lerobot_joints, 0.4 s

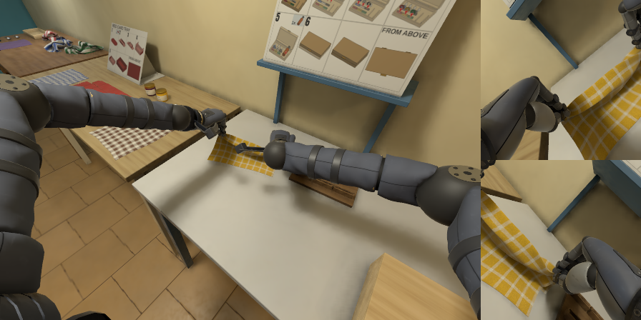R joints 83 8 -103 78 23 -67 91, 683 39 83, 39 -4 -92, 92 4 39, 0, tips 14 39 124, 20 50 125, 3 49 125, -13 47 122, -28 49 109. L joints 105 43 -133 83 37 -9 71, 708 244 105, 34 -9 -94, -85 39 -35, 0, tips 12 -46 122, 21 -45 124, 2 -50 126, -12 -47 121, -28 -49 109. Torso joints 648. Base. Head 15 44. Camera 130 21 564, 70 18 -69, 26 -97 0
{"right_j1.pos": 83.1, "right_j2.pos": 7.6, "right_j3.pos": -102.9, "right_j4.pos": 77.6, "right_j5.pos": 23.0, "right_j6.pos": -67.0, "right_j7.pos": 90.8, "right_grip.pos": 0, "right_thumb_x.pos": 14.4, "right_thumb_y.pos": 38.9, "right_thumb_z.pos": 124.2, "right_index_x.pos": 20.2, "right_index_y.pos": 50.0, "right_index_z.pos": 125.4, "right_middle_x.pos": 2.8, "right_middle_y.pos": 48.7, "right_middle_z.pos": 124.9, "right_ring_x.pos": -12.6, "right_ring_y.pos": 46.8, "right_ring_z.pos": 121.9, "right_little_x.pos": -27.6, "right_little_y.pos": 48.7, "right_little_z.pos": 109.2, "left_j1.pos": 105.2, "left_j2.pos": 43.2, "left_j3.pos": -132.7, "left_j4.pos": 83.0, "left_j5.pos": 37.3, "left_j6.pos": -8.9, "left_j7.pos": 70.9, "left_grip.pos": 0, "left_thumb_x.pos": 11.8, "left_thumb_y.pos": -46.2, "left_thumb_z.pos": 122.0, "left_index_x.pos": 21.3, "left_index_y.pos": -44.5, "left_index_z.pos": 123.6, "left_middle_x.pos": 2.4, "left_middle_y.pos": -49.5, "left_middle_z.pos": 126.4, "left_ring_x.pos": -12.3, "left_ring_y.pos": -46.8, "left_ring_z.pos": 121.5, "left_little_x.pos": -27.9, "left_little_y.pos": -49.0, "left_little_z.pos": 109.3, "t1.pos": 648.2, "forward.pos": 0.0, "left.pos": 0.0, "turn_left.pos": 0.0, "pan.pos": 14.9, "tilt.pos": 44.0}

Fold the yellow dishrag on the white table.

{"right_j1.pos": 84.6, "right_j2.pos": 6.1, "right_j3.pos": -102.4, "right_j4.pos": 70.1, "right_j5.pos": 27.7, "right_j6.pos": -61.5, "right_j7.pos": 86.4, "right_grip.pos": 0, "right_thumb_x.pos": 18.6, "right_thumb_y.pos": 67.6, "right_thumb_z.pos": 110.6, "right_index_x.pos": 19.3, "right_index_y.pos": 32.1, "right_index_z.pos": 116.9, "right_middle_x.pos": 4.3, "right_middle_y.pos": 41.7, "right_middle_z.pos": 121.2, "right_ring_x.pos": -12.6, "right_ring_y.pos": 46.7, "right_ring_z.pos": 122.0, "right_little_x.pos": -27.1, "right_little_y.pos": 49.3, "right_little_z.pos": 109.5, "left_j1.pos": 105.8, "left_j2.pos": 36.1, "left_j3.pos": -138.4, "left_j4.pos": 76.0, "left_j5.pos": 43.9, "left_j6.pos": -6.5, "left_j7.pos": 72.4, "left_grip.pos": 0, "left_thumb_x.pos": 18.2, "left_thumb_y.pos": -66.3, "left_thumb_z.pos": 111.5, "left_index_x.pos": 18.8, "left_index_y.pos": -32.2, "left_index_z.pos": 117.9, "left_middle_x.pos": 4.7, "left_middle_y.pos": -39.5, "left_middle_z.pos": 121.2, "left_ring_x.pos": -12.3, "left_ring_y.pos": -46.8, "left_ring_z.pos": 121.5, "left_little_x.pos": -28.0, "left_little_y.pos": -49.7, "left_little_z.pos": 109.3, "t1.pos": 647.7, "forward.pos": -0.1, "left.pos": 0.0, "turn_left.pos": 0.0, "pan.pos": 14.7, "tilt.pos": 44.0}
